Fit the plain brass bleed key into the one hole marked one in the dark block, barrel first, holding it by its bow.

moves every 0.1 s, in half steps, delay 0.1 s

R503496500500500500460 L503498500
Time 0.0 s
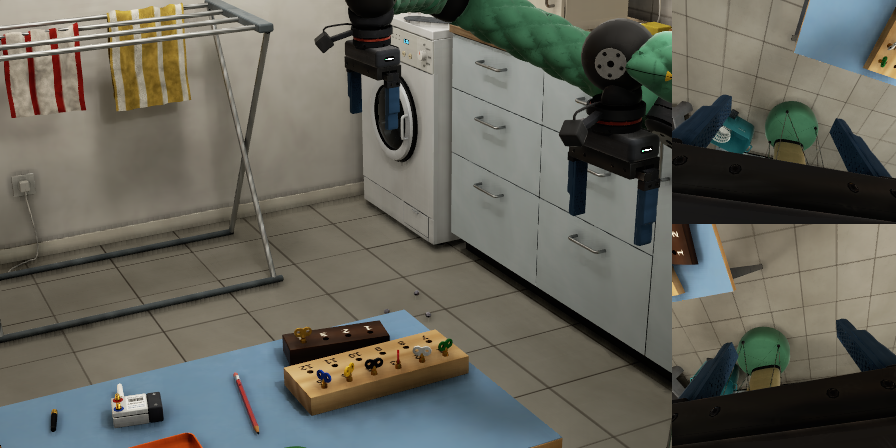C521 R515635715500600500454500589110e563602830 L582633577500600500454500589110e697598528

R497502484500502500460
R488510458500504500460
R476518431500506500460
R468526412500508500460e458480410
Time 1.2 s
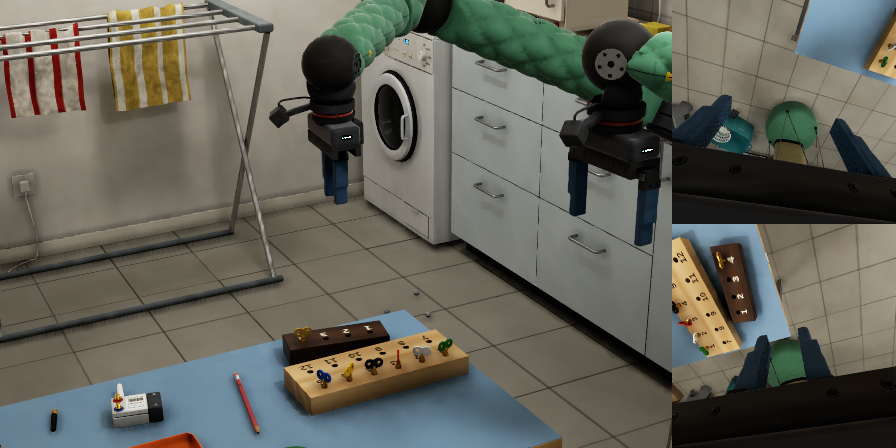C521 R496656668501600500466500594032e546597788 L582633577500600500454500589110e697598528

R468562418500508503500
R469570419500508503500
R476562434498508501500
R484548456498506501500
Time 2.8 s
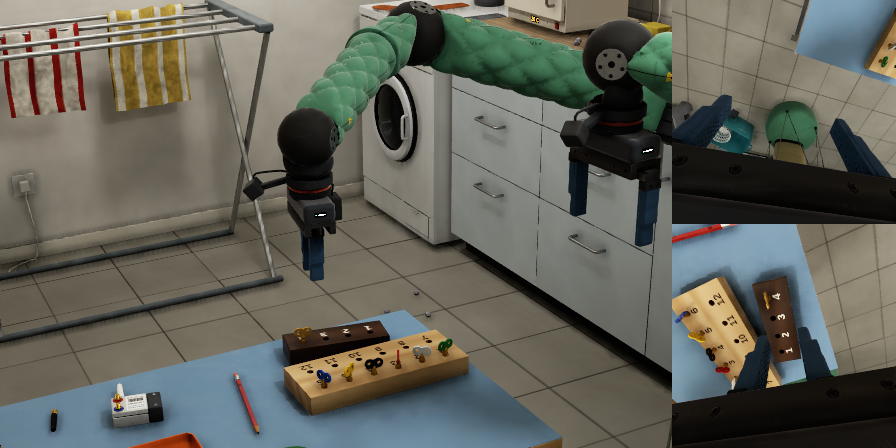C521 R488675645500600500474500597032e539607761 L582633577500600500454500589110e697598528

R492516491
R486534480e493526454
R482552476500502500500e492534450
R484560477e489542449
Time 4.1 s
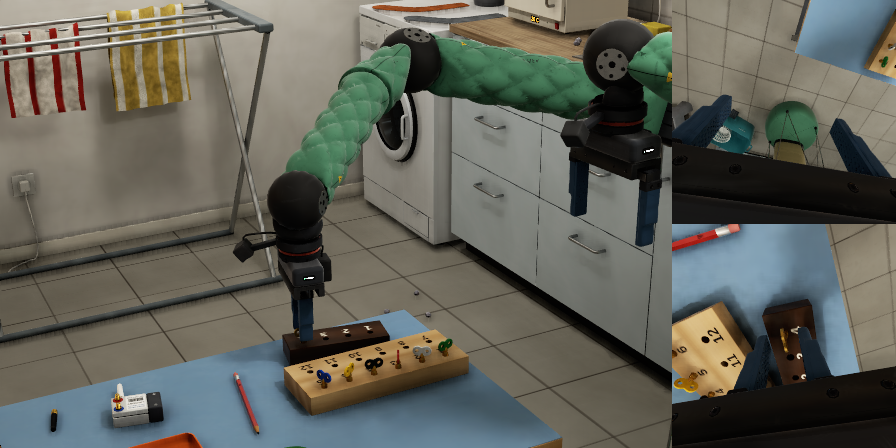C521 R483697638500600500476500597032e536617752 L582633577500600500454500589110e698598528

hold
R501498502
hold
hold
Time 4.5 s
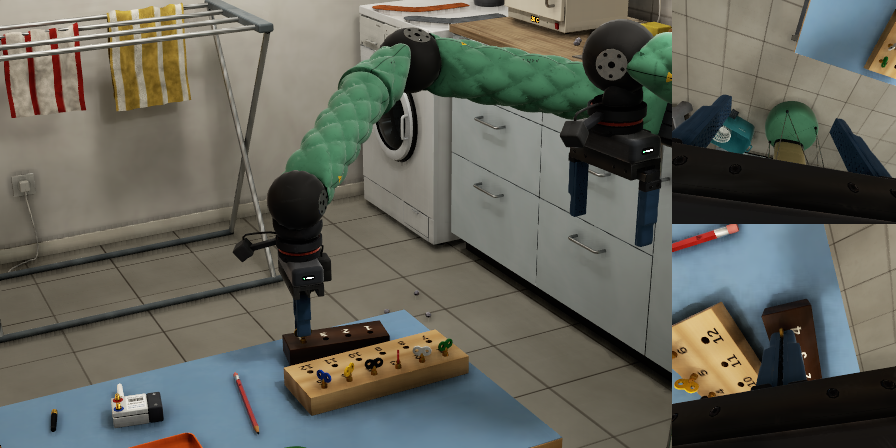C521 R483697638500600500477500597002e536617752 L582633577500600500454500589110e698598528

hold
R501488502
R503476503
R501464504
R504460505
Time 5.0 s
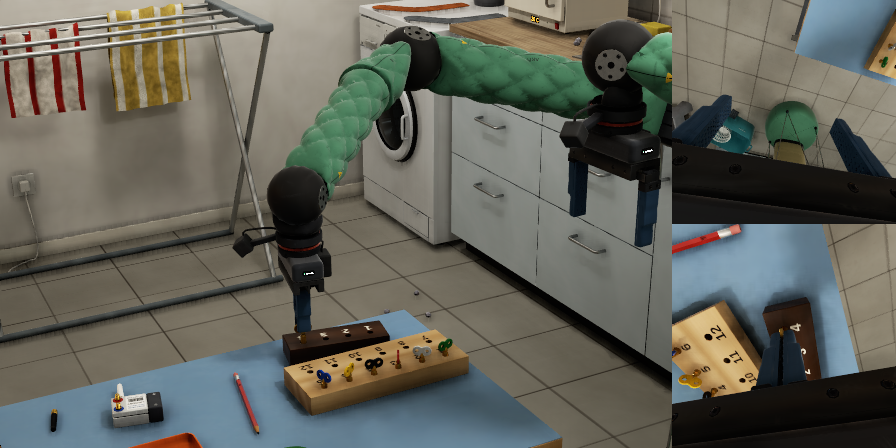C521 R483694638500600500477500597002e536616752 L582633577500600500454500589110e697598528

R519468507
R537476510
R559484518e502490514
R579488523e503486526
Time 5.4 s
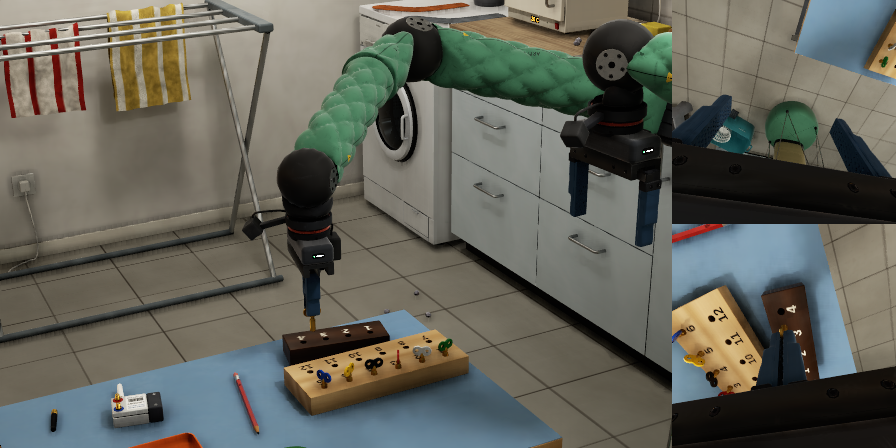C521 R490688640499600500477500597002e537611757 L582633577500600500454500589110e698598528

R586496525e502492527
R583500524e501498523
R562508518e499504511
R539512512e497510500
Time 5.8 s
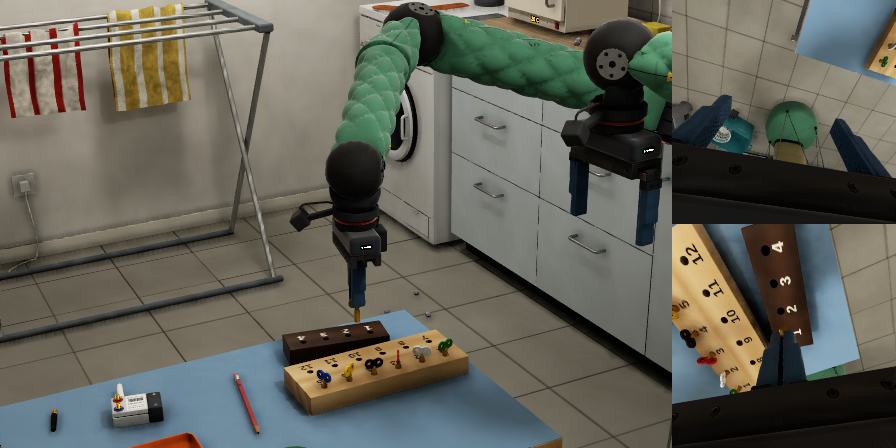C521 R507689644499600500477500597002e539607765 L582633577500600500454500589110e698598528

R518512506
R505508503
R501502502
hold
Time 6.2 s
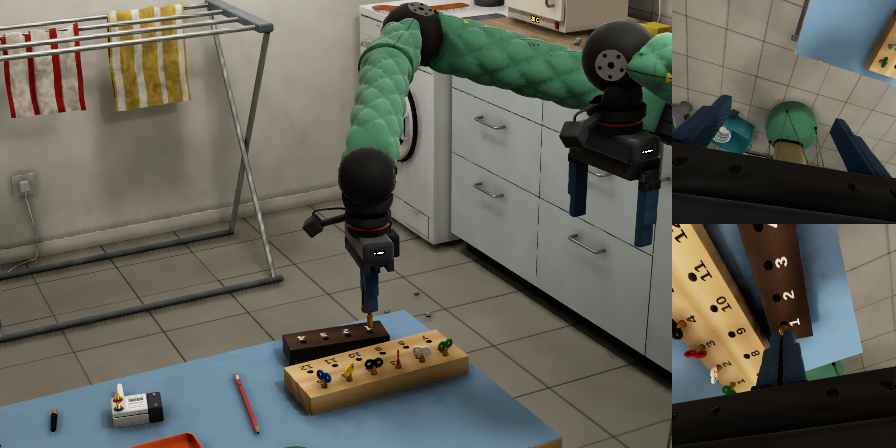C521 R509691645500600500477500597002e539608766 L582633577500600500454500589110e697598528

hold
hold
R501498504
R500502503
R500504503
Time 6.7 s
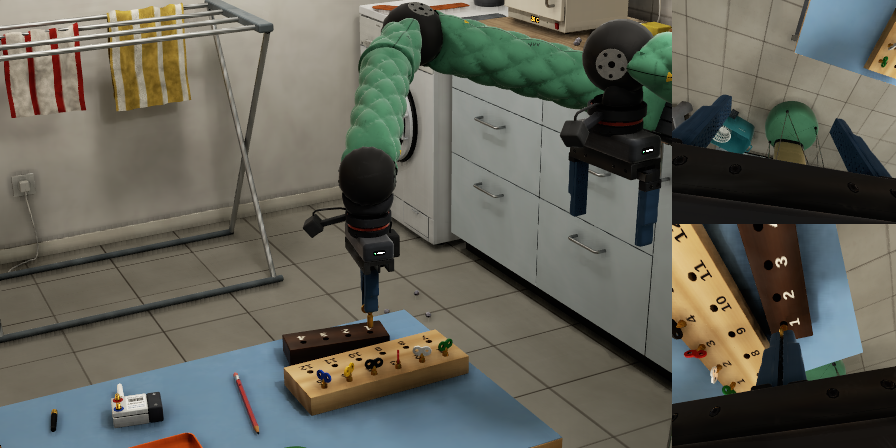C521 R509691645500600500477500597002e539608766 L582633577500600500454500589110e697598528

R501506502
R503506503
R503508503
R500508503
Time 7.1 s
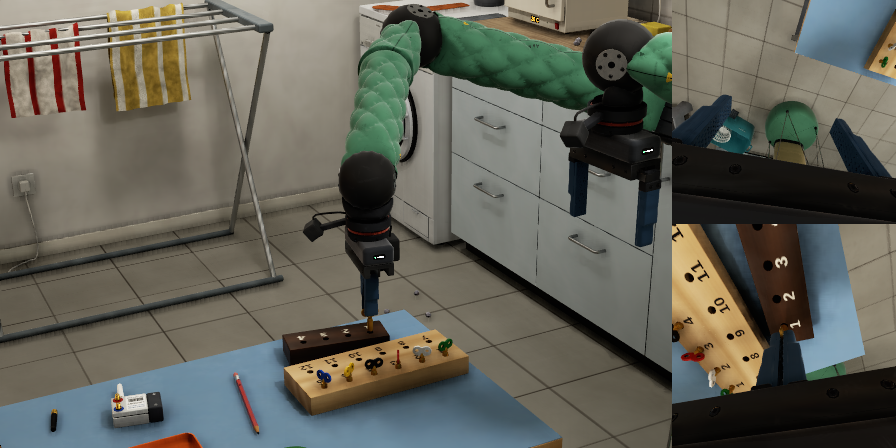C521 R509693645500600500477500597002e538609766 L582633577500600500454500589110e697598528

R500508503
R500508503
R503508503
R503508503
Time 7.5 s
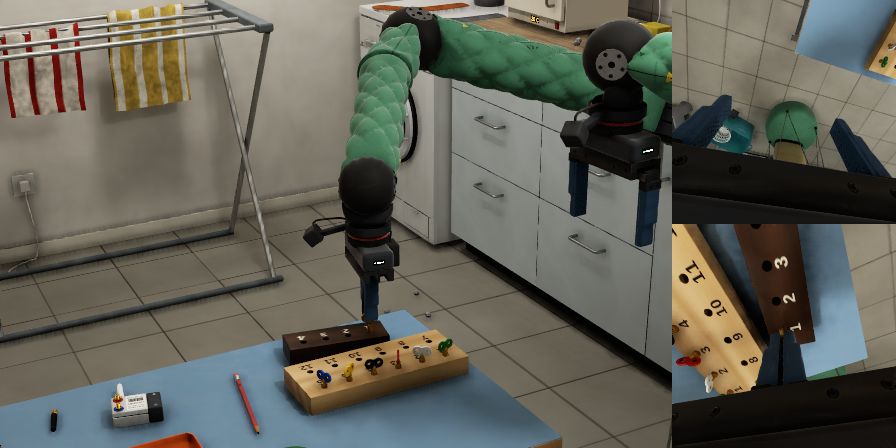C521 R509696645500600500477500597002e538611765 L582633577500600500454500589110e697598528

R500506503
R500506503
hold
hold
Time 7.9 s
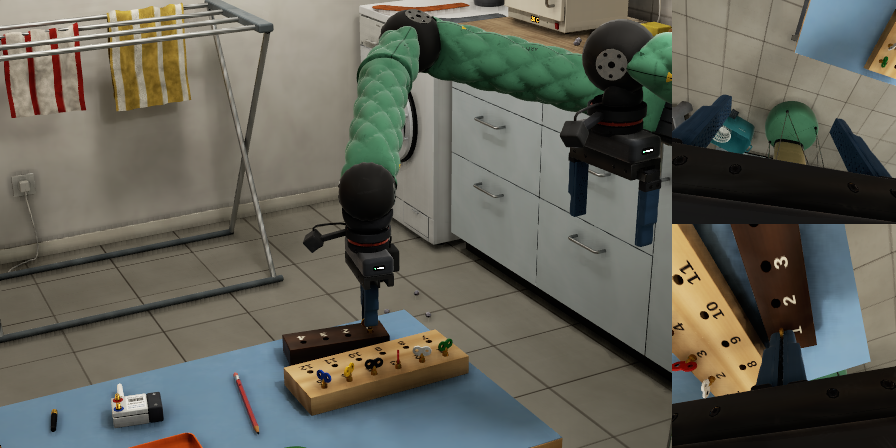C521 R509697645500600500477500597002e538611765 L582633577500600500454500589110e697598528

R501498502
hold
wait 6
R503498503500500500530
hold
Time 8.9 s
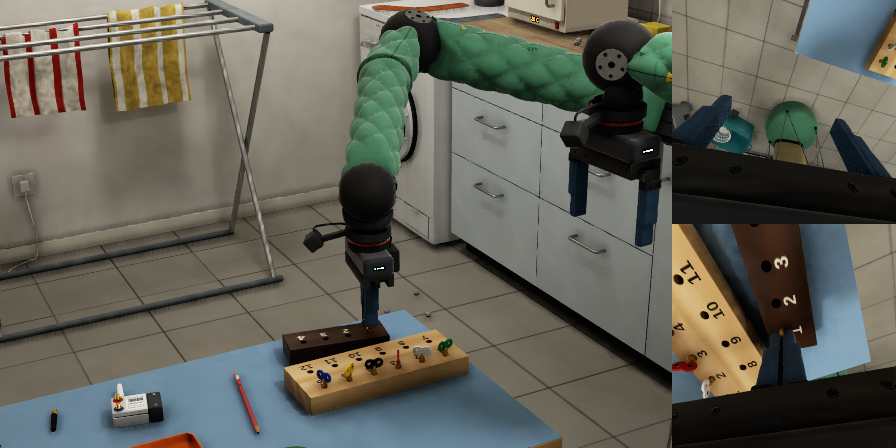C521 R509697645500600500477500597002e538611765 L582633577500600500454500589110e697598528

hold
R500496503
hold
hold
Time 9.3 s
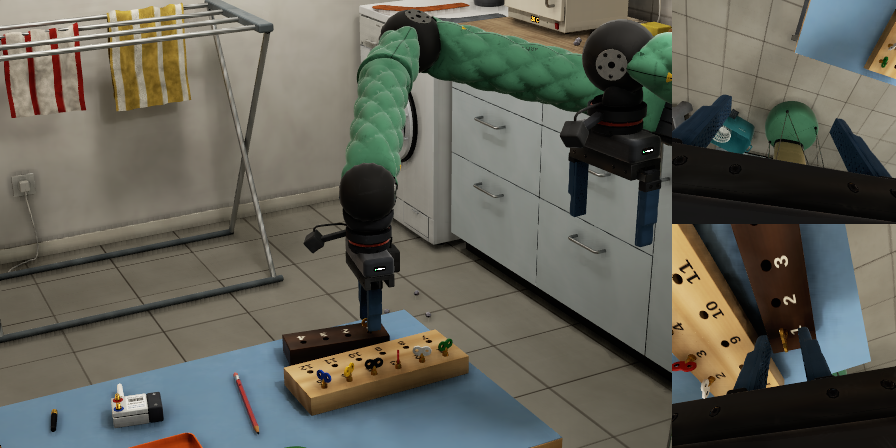C521 R509697645500600500477500597032e538611765 L582633577500600500454500589110e697598528

hold
hold
R501478502
R503456503
R501426504
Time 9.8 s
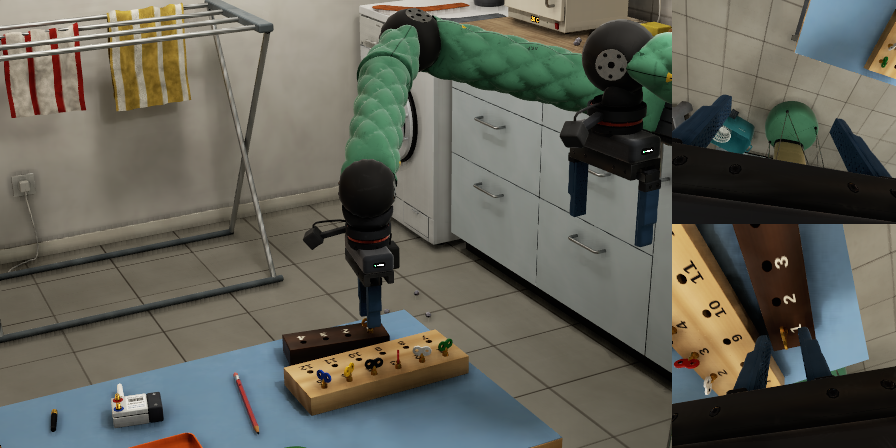C521 R509693645500600500477500597032e538610766 L582633577500600500454500589110e697598528

R501412504e509472495
R503414503e509472492
R501434502e505484488
R500464503e501496489
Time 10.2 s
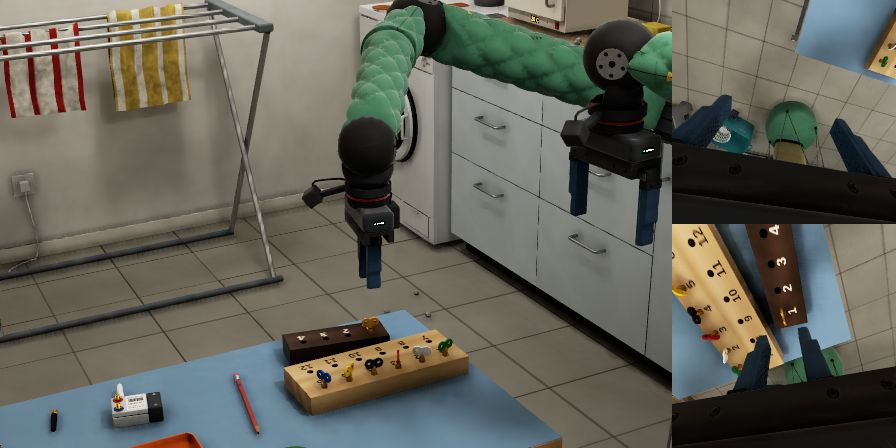C521 R509678645500600500477500597032e540604767 L582633577500600500454500589110e697598528

R500488503
hold
hold
hold
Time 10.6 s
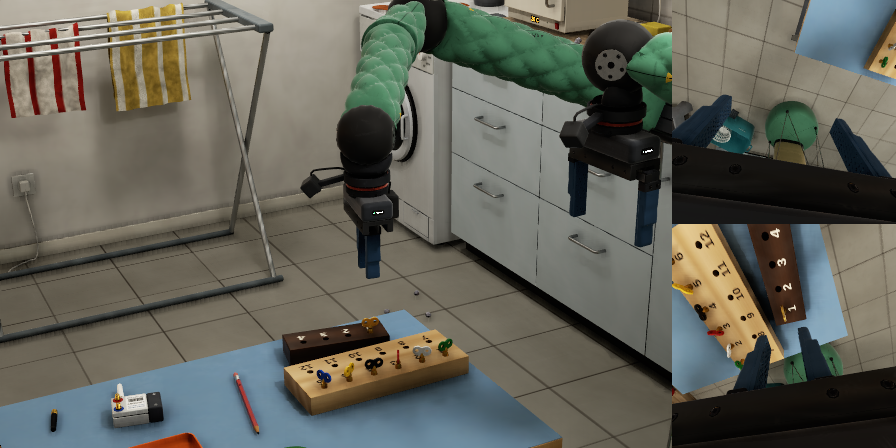C521 R509675645500600500477500597032e541602767 L582633577500600500454500589110e697598528

hold
hold
hold
hold
hold
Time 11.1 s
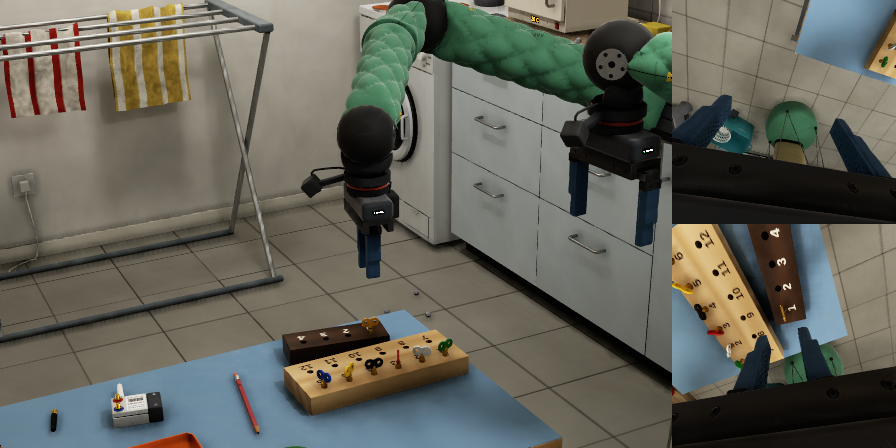C521 R509675645500600500477500597032e541602767 L582633577500600500454500589110e697598528

hold
hold
hold
hold
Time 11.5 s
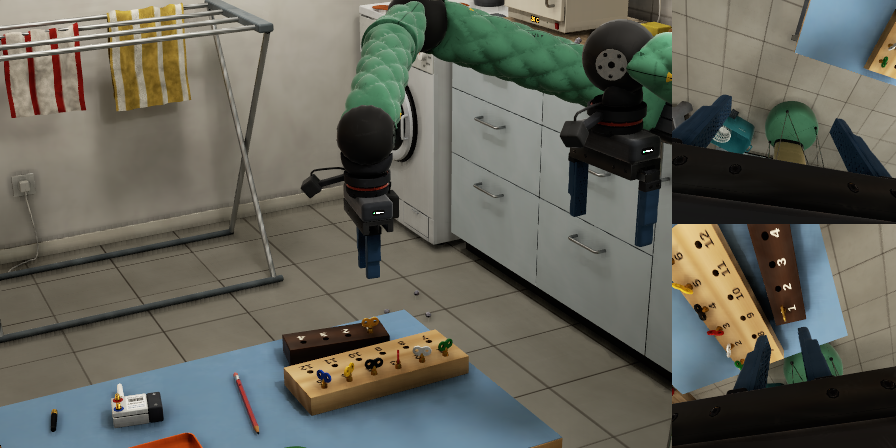C521 R509675645500600500477500597032e541602767 L582633577500600500454500589110e697598528

done
